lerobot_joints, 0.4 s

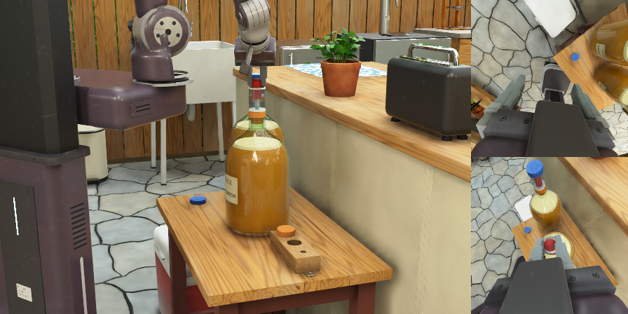R joints 36 -8 38 131 94 37 -150, 362 -247 397, 59 30 -75, 45 -89 0, 24. L joints -4 14 27 95 0 44 4, 441 164 388, 0 0 -100, 0 -100 0, 94. Torso joints 709. Base. Camera -983 -1031 615, 82 52 -26, 53 -85 -1
{"right_j1.pos": 36.5, "right_j2.pos": -7.6, "right_j3.pos": 37.8, "right_j4.pos": 130.8, "right_j5.pos": 93.6, "right_j6.pos": 36.5, "right_j7.pos": -150.4, "right_grip.pos": 26, "left_j1.pos": -3.7, "left_j2.pos": 13.9, "left_j3.pos": 27.3, "left_j4.pos": 94.9, "left_j5.pos": 0.0, "left_j6.pos": 43.9, "left_j7.pos": 3.7, "left_grip.pos": 100, "t1.pos": 709.1, "forward.pos": 0.0, "left.pos": 0.0, "turn_left.pos": 0.0}

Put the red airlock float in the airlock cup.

{"right_j1.pos": 36.3, "right_j2.pos": -7.5, "right_j3.pos": 38.3, "right_j4.pos": 130.5, "right_j5.pos": 94.2, "right_j6.pos": 36.4, "right_j7.pos": -150.8, "right_grip.pos": 46, "left_j1.pos": -3.7, "left_j2.pos": 13.9, "left_j3.pos": 27.3, "left_j4.pos": 94.9, "left_j5.pos": 0.0, "left_j6.pos": 43.9, "left_j7.pos": 3.7, "left_grip.pos": 100, "t1.pos": 709.2, "forward.pos": -0.2, "left.pos": 0.0, "turn_left.pos": 0.0}
